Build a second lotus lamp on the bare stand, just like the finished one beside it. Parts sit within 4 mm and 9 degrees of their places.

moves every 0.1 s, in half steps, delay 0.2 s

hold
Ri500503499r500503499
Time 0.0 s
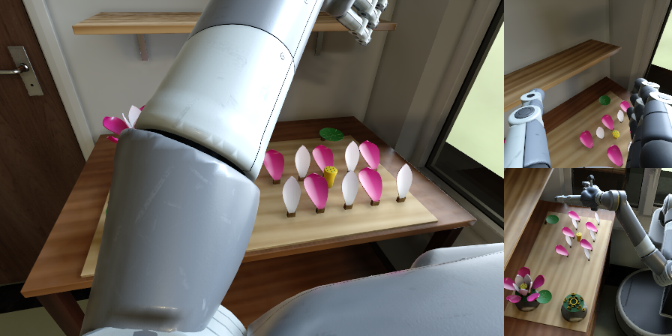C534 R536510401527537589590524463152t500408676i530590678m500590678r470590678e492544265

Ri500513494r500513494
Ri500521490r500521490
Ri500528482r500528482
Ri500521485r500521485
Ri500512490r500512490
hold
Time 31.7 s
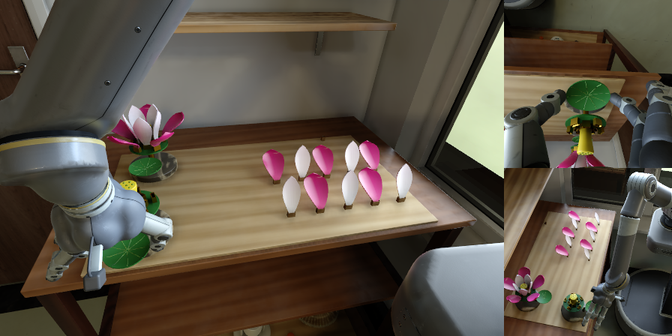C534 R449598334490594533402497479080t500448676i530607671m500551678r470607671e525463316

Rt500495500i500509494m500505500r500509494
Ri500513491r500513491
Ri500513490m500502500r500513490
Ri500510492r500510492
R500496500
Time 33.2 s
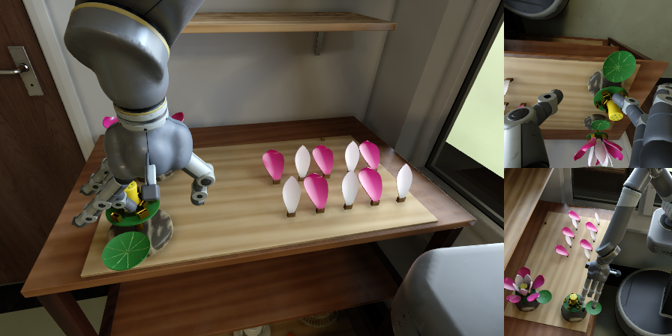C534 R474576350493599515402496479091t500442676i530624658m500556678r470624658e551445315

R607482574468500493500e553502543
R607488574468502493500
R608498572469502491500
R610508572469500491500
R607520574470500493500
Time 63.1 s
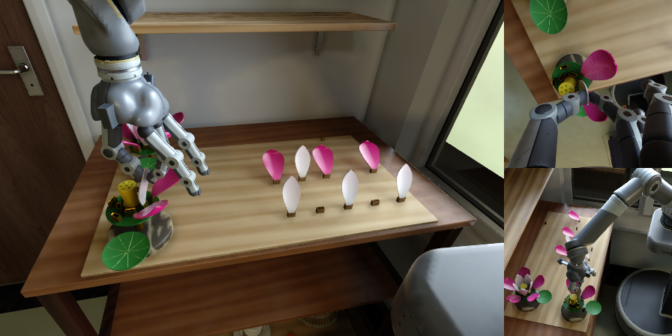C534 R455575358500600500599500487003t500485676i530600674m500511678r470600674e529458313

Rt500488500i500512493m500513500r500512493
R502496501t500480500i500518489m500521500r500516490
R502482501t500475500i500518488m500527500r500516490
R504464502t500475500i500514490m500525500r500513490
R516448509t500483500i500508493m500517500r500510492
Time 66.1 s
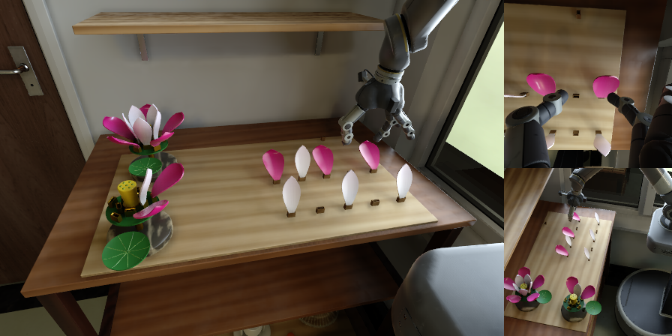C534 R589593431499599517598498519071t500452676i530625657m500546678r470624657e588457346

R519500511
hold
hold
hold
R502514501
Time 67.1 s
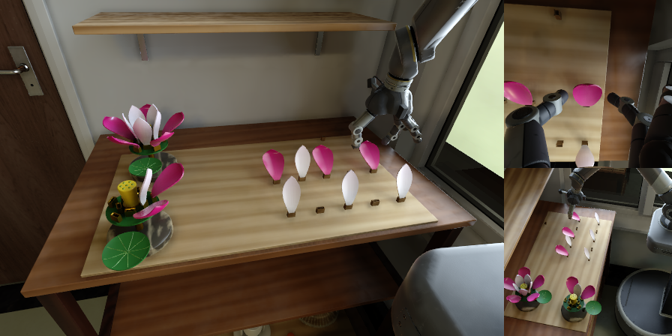C534 R593601433499598517598497519071t500452676i530625657m500546678r470624657e591463351

R500512500
hold
hold
R500500500t500504500m500496500
Rt500505500m500495500
Rt500505500m500495500
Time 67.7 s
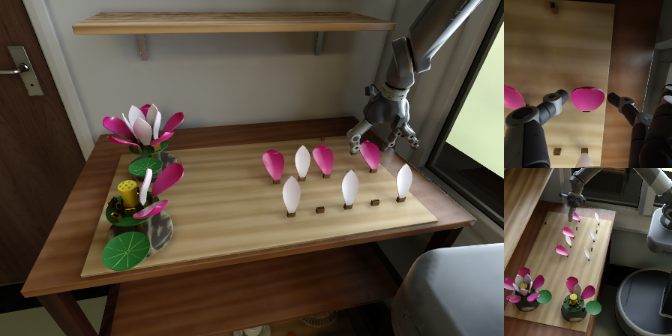C534 R593604433499598518598497519069t500453676i530625657m500545678r470624657e591465353

Rt500505500m500495500
Rt500501500m500499500
Rt500504499i500498502m500494499r500498502
Rt500504499i500495505m500494499r500496504
Ri500493506r500494505
R500496500t500504500i500494505m500495499r500492506
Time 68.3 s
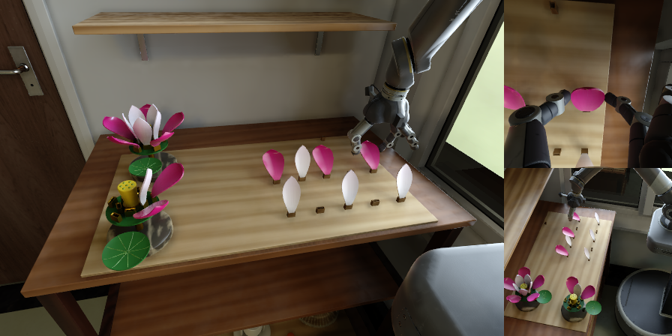C534 R593604433499598518598497519058t500458676i530623658m500539678r470623658e591465353

R500486500i500495504m500495499r500492506
R498472499i500495504r500493505
R488452493m500495499r500495504
R472438483500496500500t500504499i500497502r500495504
R445438467500488500500m500495499r500495503
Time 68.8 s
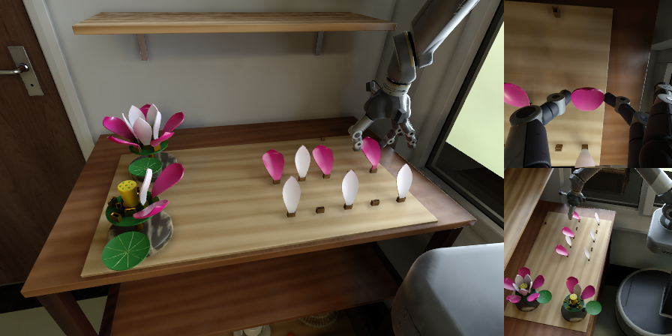C534 R592598433499598518598497519056t500459676i530615665m500538678r470613666e590461349

R421444452498478499500
R408450446498466499500i500498501
R404454445500458500500i500497502m500495500
R403458442499454502500e497466453
R403460442499452502500i500496502m500495500e500472456
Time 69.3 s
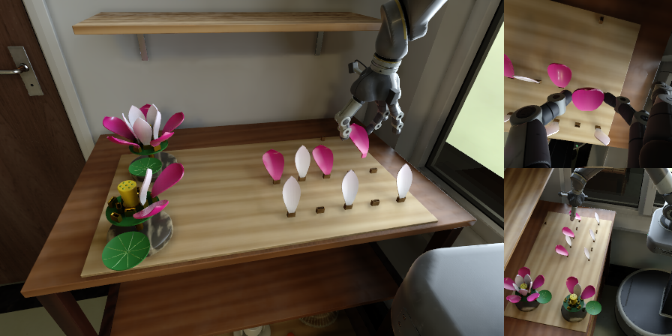C534 R568582419494598518588497546055t500460675i530611668m500538678r470608669e584449335

R405462443499450502500e496476459
R403462442500448500500i500499501r500501500e492480464
R401462441500448500500t500502500i500502499m500497499r500502499
R401466441497448501500t500501500i500504497r500504498
R400468443497446501500i500505496m500498499r500505497
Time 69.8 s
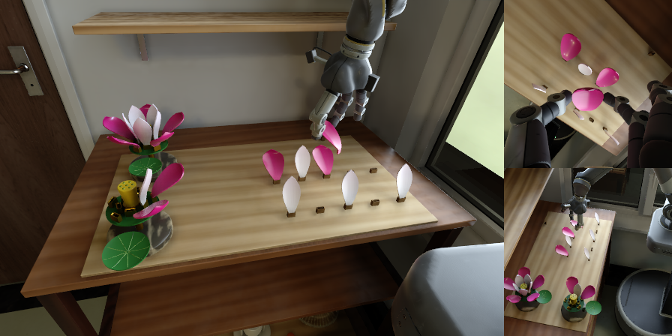C534 R541571403487598514556496583054t500460675i530609669m500537678r470609669e582442323

R400468445499444502500i500506495m500499500r500507496
R400468443499444502500i500506496m500498500r500505496
R401470441499446502500t500503500i500503499m500496500r500502498
R399472442499446502500i500499501r500502498
R399474442497444501500i500496503r500504497
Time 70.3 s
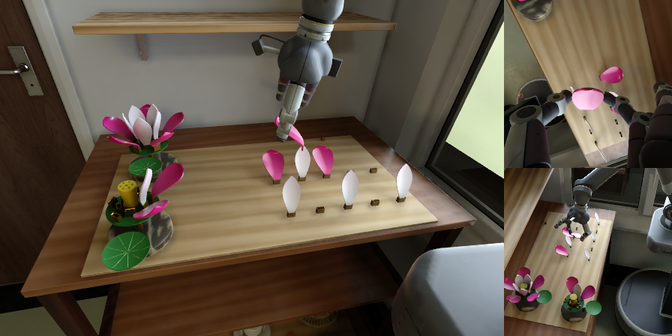C534 R513562386482598505507496600054t500460676i530617663m500537678r470613667e578440319

R399476442497444501500t500502500i500499501
R399478442498446504500i500499500m500497500r500505496
R398478440499448502500t500501500i500501499m500498500r500504497
R398480440499448502500i500503498r500503497
R397484441499448502500m500499500r500504497
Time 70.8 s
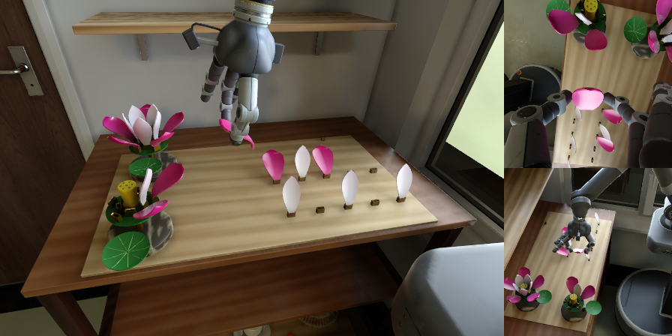C534 R488556372481598495460497592054t500460676i530614666m500537678r470617664e571443322

R397486441497450501500t500501500i500504497r500503497e453532536
R396488439497452501500i500503497r500501499e445538535
R395492441499454502500i500504496m500499499e437540529
R396496439499456502500i500503498r500501499e429544523
R399500440499460502500e424548514
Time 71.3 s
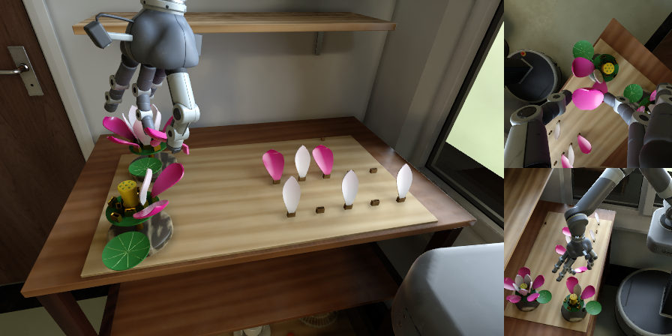C534 R459553355486598485422498563055t500460676i530620661m500538679r470620661e556452331

R408504446499472502500i500501500e428544505
R422506455501484503500i500499501m500497500e437538499
R445506467501492503500t500502499m500495499r500497502e456526496
R466506478t500503499i500498502r500495504e473518497
R484502491i500498501r500494505e487508499
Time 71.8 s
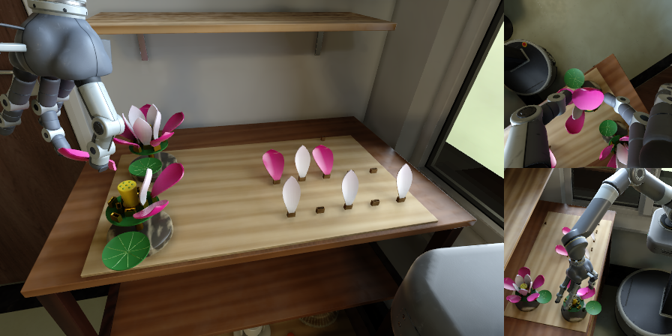C534 R436554341489598482410498543055t500460676i530621661m500538678r470621660e538463333

R496500498500500500500t500502500m500497500
hold
Ri500496503r500498501
R500502500
R501514498i500497502r500500499
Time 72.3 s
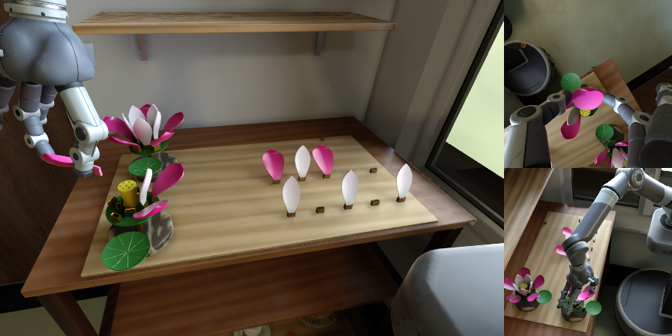C534 R434554340489598482409498542055t500460676i530618662m500537678r470615665e536465332

R501534498502500501500t500501500i500501500m500498500r500503498
R500558500504500500500i500503498r500504497
R501574498504500500500i500503497m500499500r500504497
R501578498504500500500i500504496r500503498
R502570501503500499500r500503498
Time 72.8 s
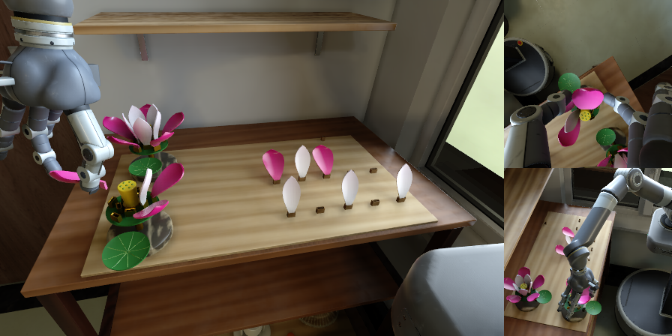C534 R434566340490598484409497542055t500459676i530616664m500538678r470617663e534468334

R502548501i500508494r500503498
R500530500
R501520498502500501500
R501518498i500503497r500501499
R500516500i500501499
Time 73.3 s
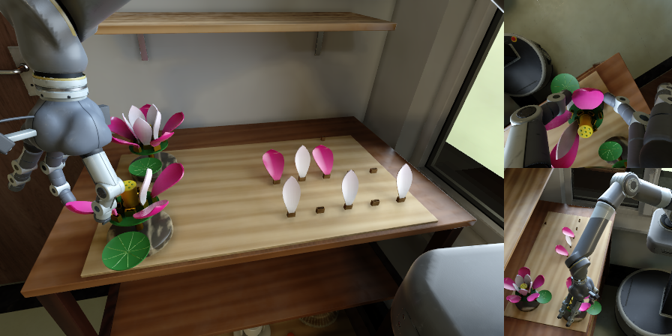C534 R434579340490598486409497542055t500459676i530621660m500538678r470621660e531472335

R499514502t500501500r500501499
R502510501
hold
hold
hold
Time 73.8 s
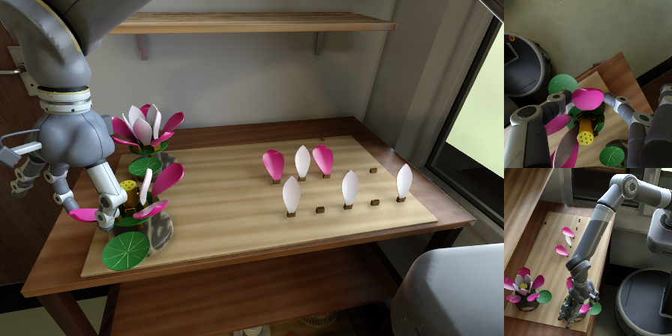C534 R434582340490599486409497542056t500459676i530623659m500538678r470622659e530473336

Rt500501500m500499500
Rt500501500
Rt500499500m500501500
Rt500498500m500502500
Rt500496500m500504500
Rt500495500m500505500
Rt500495500i500501499m500505500r500501499
Rr500502498
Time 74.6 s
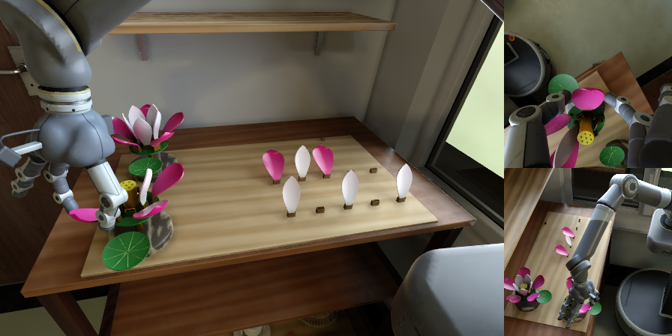C534 R434582340490599486409497542062t500456676i530623659m500541678r470622659e530473336

Ri500502498
hold
R500496500r500501499
R500482500
R502464501
R515446511500502500500
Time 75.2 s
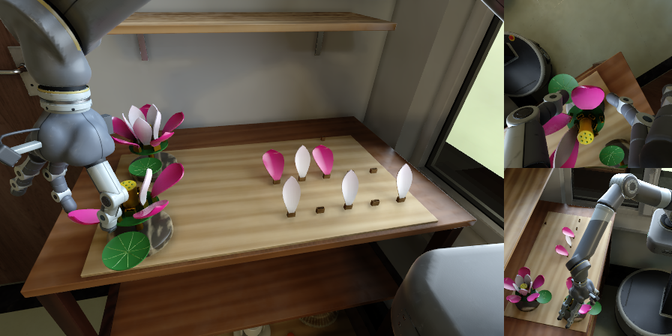C534 R434580340490599486409497542068t500453676i530624657m500544678r470624657e530472335

R535440524501504498500
R565458546500510496500
R589482565501516494500e561468516
R600498577501522492500
R601504577500526489500
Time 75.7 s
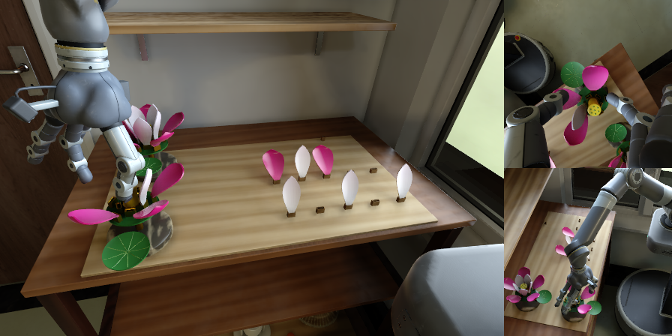C534 R447569350491599488413499549068t500453676i530625657m500545678r470624657e542463336

R600508575501528487500
R599510574503528488500
R600510575505528489500
R600512575505530489500
R599514574506530487500
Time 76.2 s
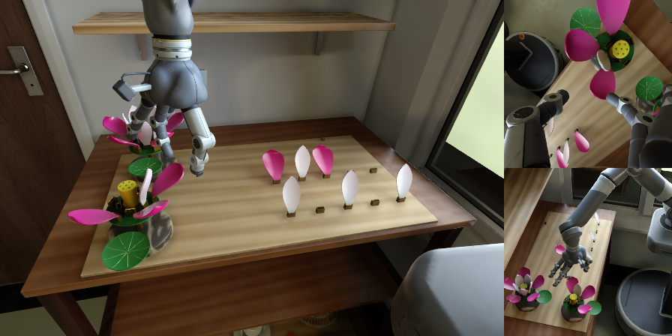C534 R475572371498600491429505570068t500453676i530625657m500545678r470624657e555457337

R599518574506530487500
R599518574507530490500
R599518574507528490500
R599518572507528490500e528502517
R599522574508528492500
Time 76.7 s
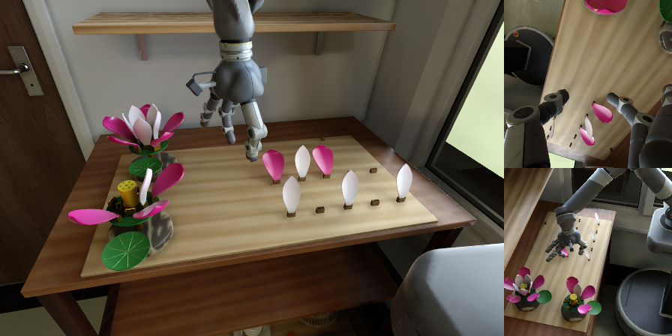C534 R506577393507600496455506589068t500453676i530625657m500545678r470624657e562455339

R599524574508526492500
R598524571508524492500
R587524565507520494500
R575522557504514495500
R556516542503508497500
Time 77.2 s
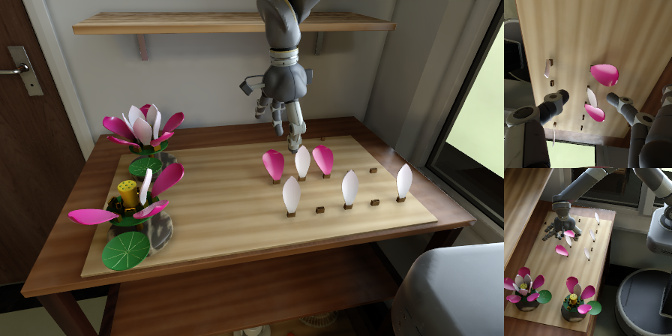C534 R529583411511599500475503597068t500453676i530625657m500545678r470624657e569458345

R534512526
R517504512
hold
hold
hold
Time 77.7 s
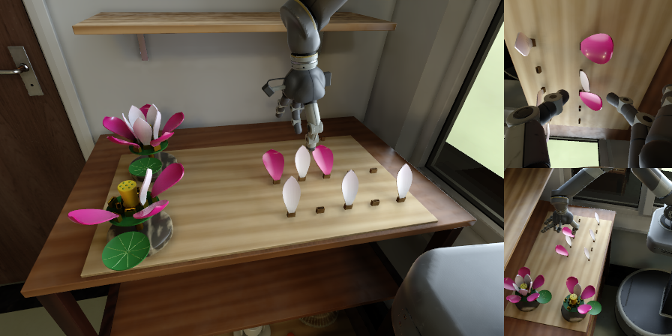C534 R538585417513599500479502598068t500453676i530625657m500545678r470624657e572460347

hold
R500512500t500504500m500495500
R500528500t500512500m500488500
R500540500t500512500m500488500
R500542500t500512500m500487500
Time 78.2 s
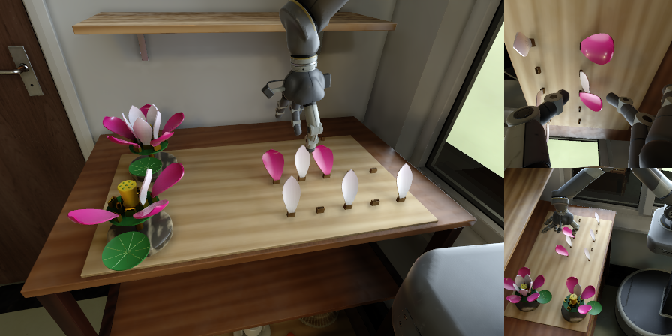C534 R538589417513599500479502598057t500458676i530625657m500538679r470624657e571462349

R502536501t500513500m500487500
R502526501t500513500m500489500
R500512500t500504499i500498502m500494498r500498502
Rt500503500i500501500m500496500r500501500
Rt500502499i500500501m500496499r500500501
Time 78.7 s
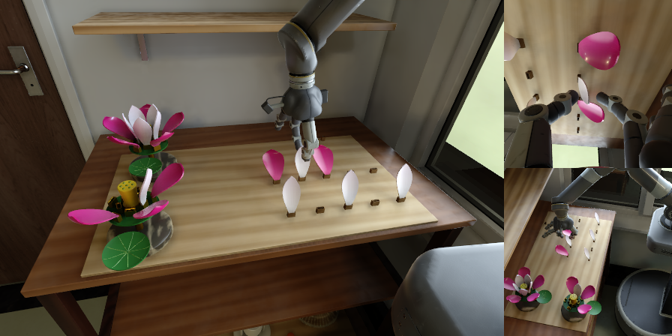C534 R538596417513599500479502598027t500473676i530624657m500523678r470624657e570465352

Rt500505499i500495504m500494499r500495504
Rt500505500i500499500m500496500r500499500
Ri500502499m500496500r500501499
Rt500504501m500497501
Rt500504500m500496500
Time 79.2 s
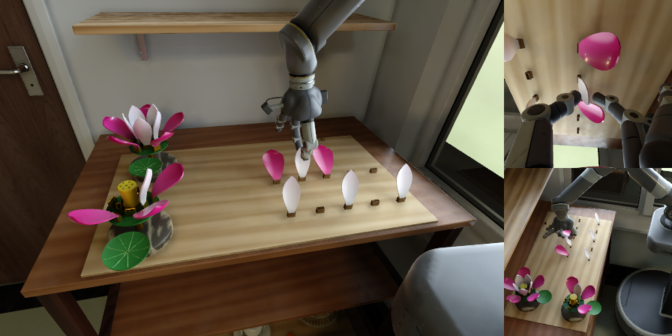C534 R538596417513599501479502598017t500477676i530623658m500518678r470619662e570465352

Rt500505500m500496500
Rt500505500m500495500
Rt500505500m500496500
Rt500505500m500495500
Rt500505500m500495500
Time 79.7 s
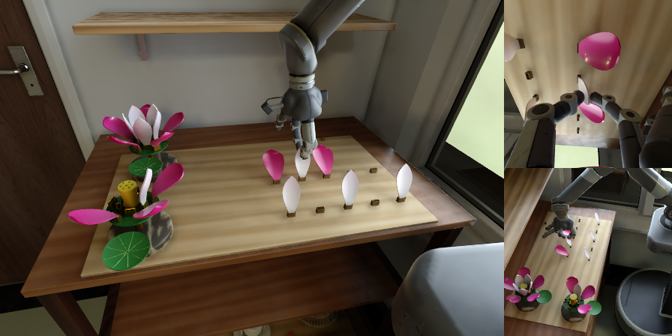C534 R538596417513599501479502598006t500483676i530625657m500512678r470622659e570465352

Rt500505500m500495500
Rt500501499m500498499
Rt500503498i500495505m500493496r500499500
R500498500t500503498i500493506r500495504
R502486501t500505498i500493506m500492497r500493505
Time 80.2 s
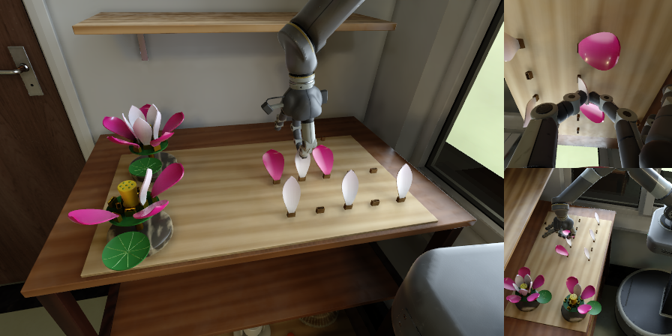C534 R538596417513599501479502598001t500486676i530624657m500510678r470622660e570465352

R500470500i500492506r500495504
R491450492500498500500i500492506r500498502
R479434482500490500500i500492506
R459430469501472498500i500492505r500500499
R445438456501454498500i500493505r500499500
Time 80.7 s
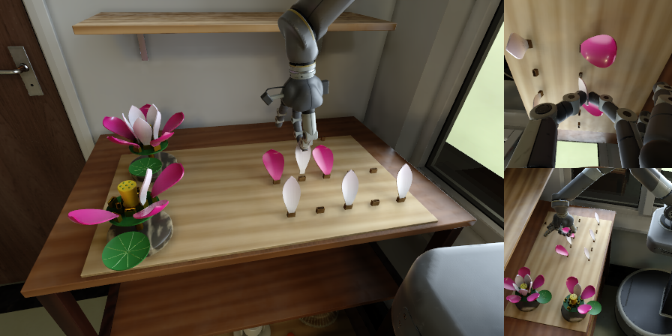C534 R535584415513599502473502596000t500486676i530611668m500509678r470612668e571460347

R440448454500444500500i500494503r500497502e503470464
R443454455500442500500i500495503r500493504
R448460460498442499500
R446464459498440499500i500496502r500496503
R446466459500440500500r500496502
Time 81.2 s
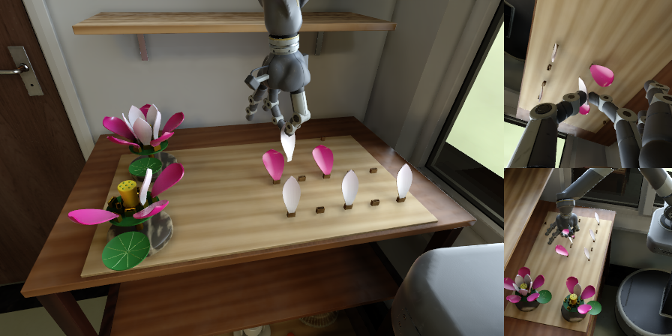C534 R519571403510599509427502568000t500486676i530603672m500509678r470605672e571451336

R450466460500442500500
R451468463499442502500r500500499
R451470463499442502500r500499500
R451470463500442500500i500499500r500498501
R452472461500440500500
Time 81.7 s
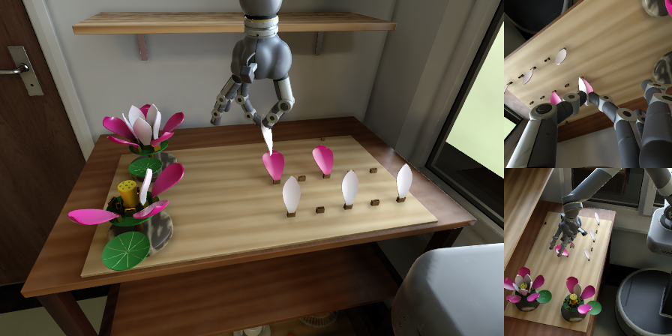C534 R507563393504599513403501524000t500486676i530601674m500509678r470603672e571447330

R452474461497440501500
R451474463497442501500
R451476463500442500500
R451478463500442500500
R449478462499442502500
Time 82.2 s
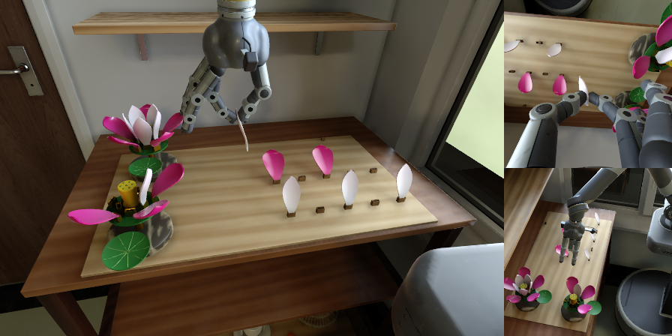C534 R493555383497599513406501467000t500486676i530600674m500509678r470600674e571445327

R449478462499442502500e501506513
R448478460500440500500
R447480461500440500500
R445482461497442501500
R444484458497442501500
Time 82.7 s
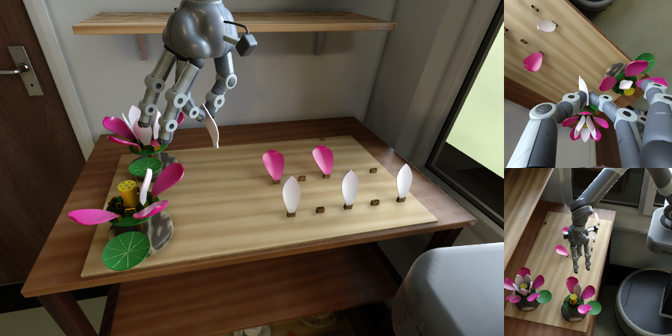C534 R478549372490599509439501421000t500486676i530600674m500509678r470600674e570447330

R442486457500440500500
R439488456500440500500
R436492452499442502500
R436496452499444502500
R434500451500450500500
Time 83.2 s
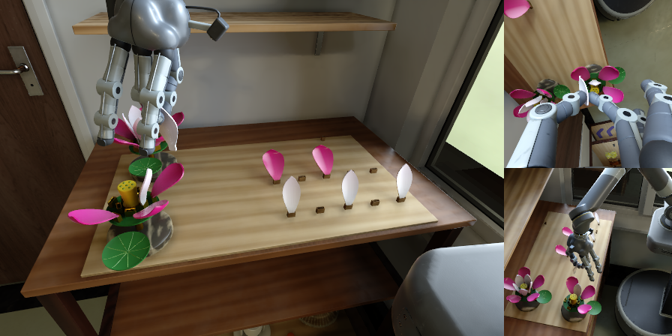C534 R461546360487599501491500400000t500486676i530600674m500509678r470600674e563452335

R436504452500462500500
R449508462499478502500
R469508476499490502500
R485504489
hold
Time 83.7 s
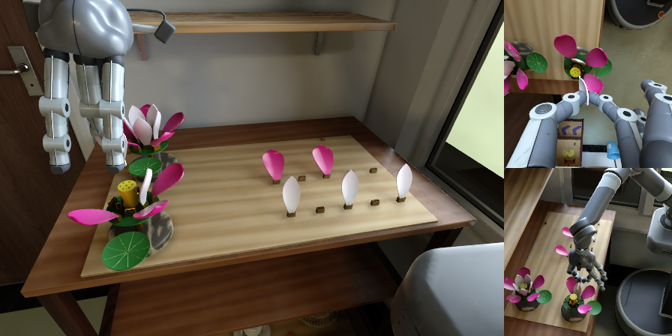C534 R447547349488599497521500402000t500486676i530600674m500509678r470600674e551459338

hold
hold
hold
hold
R500514500
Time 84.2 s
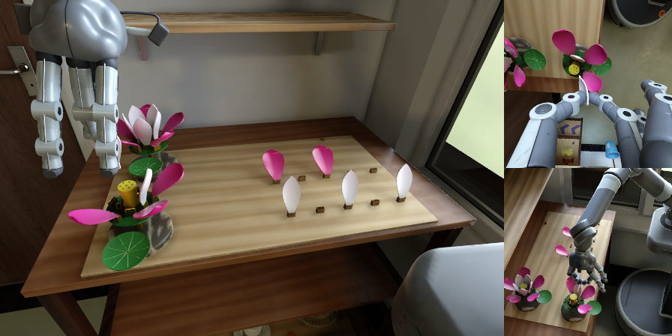C534 R446547348487599497521500402000t500486676i530600674m500509678r470600674e551459338

R502534501
R502560501
R500576500500498500500e489530526
R501578498
R500568500
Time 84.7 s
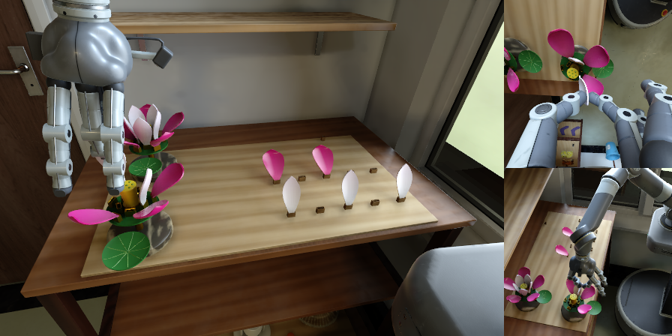C534 R446559348488599497522499402000t500486676i530600674m500509678r470600674e549463341

R502548501
R502530501
R502520501500500500500
R500518500
R500516500
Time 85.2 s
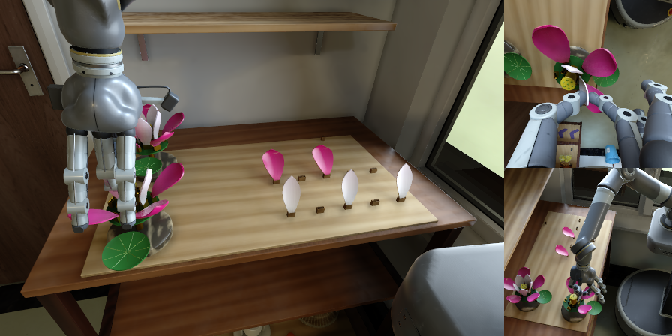C534 R446572348488599497522499403000t500486676i530600674m500509678r470600674e547468345

R500514500
R500508500
hold
hold
R501500498t500504499m500495498
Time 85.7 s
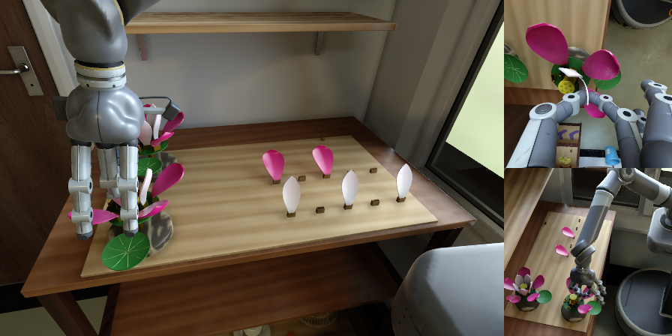C534 R446575348488599497522499403000t500486676i530600674m500509678r470600674e546469345

R501502498t500501499m500498499
Rt500499500m500501500
R502500501t500498500m500502500
Rt500496500m500503500
Rt500495500m500504500
Rt500488500i500512493m500514500r500512493
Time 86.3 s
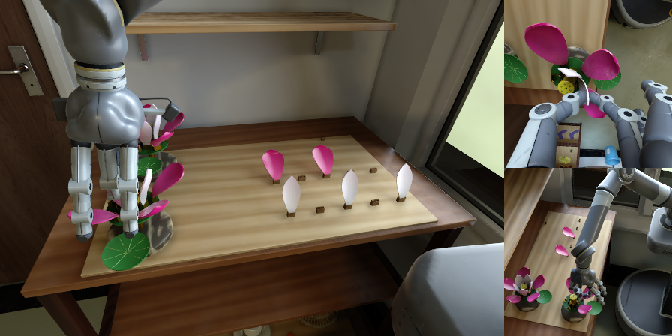C534 R446575348488599497522499403003t500484676i530600674m500511678r470600674e546469345

R500496500t500481500i500518489m500521500r500516490
R500484500t500475500i500519488m500527500r500518488
R502466501t500475500i500514490m500525500r500515489
R508444508t500483500i500509493r500510492
R520434520500504500500r500506495
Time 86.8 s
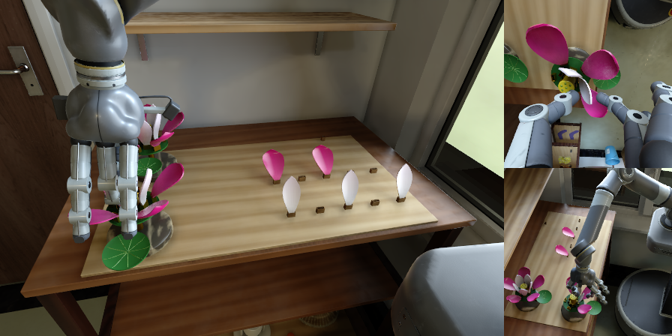C534 R446573348488599497522499403046t500464676i530617663m500534678r470616664e547468344

R548456545501518498500i500503497
R575486568503534499500
R586506582503546499500i500501499r500501499
R589512581504554500500
R585520579504556500500e549478493
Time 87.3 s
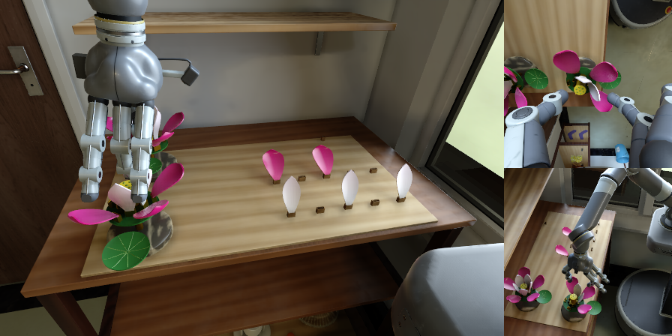C534 R458562360488599500504501400071t500452676i530624657m500546678r470624658e560459342

R584524576506558501500e542484494
R584528578505558502500e534484491
R579528574507558505500e528484491
R578532571507558505500
R578536571506558507500
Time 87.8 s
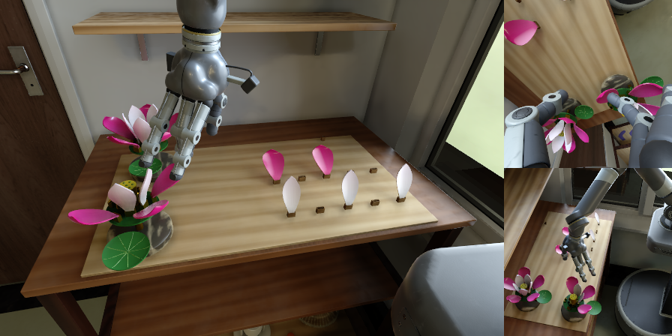C534 R482569382489599511451504413071t500452676i530625657m500546678r470624657e571454340

R579540574507558510500
R580542572509556510500
R580548572509554510500
R578552571507550510500
R568552565505540509500
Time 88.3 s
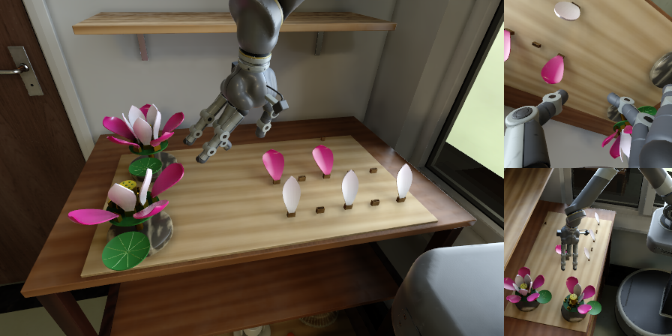C534 R506581404491597524410502457071t500452676i530625657m500546678r470624657e575454341

R555548553505530509500
R539536537505516504500
R525524522502506501500
R510510511
hold
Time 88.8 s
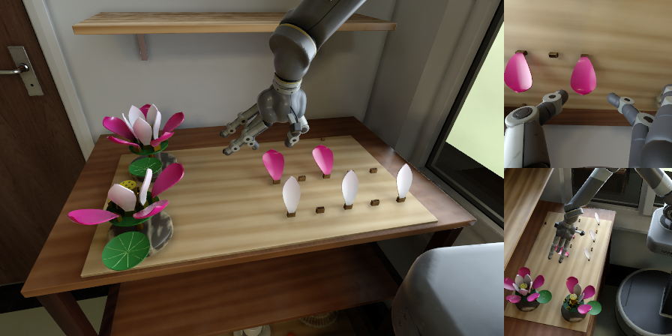C534 R519592416491595529402498479071t500452676i530625657m500546678r470624657e576458346

hold
hold
hold
R500514500
R499528502
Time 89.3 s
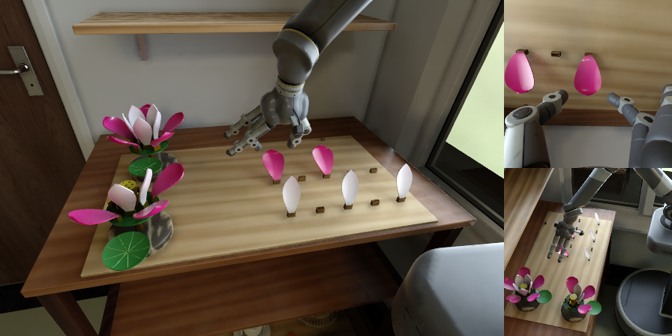C534 R520593417492595529402498480071t500452676i530625657m500546678r470624657e576458346

R498540504
R498542505
R498536504
R499526502
hold
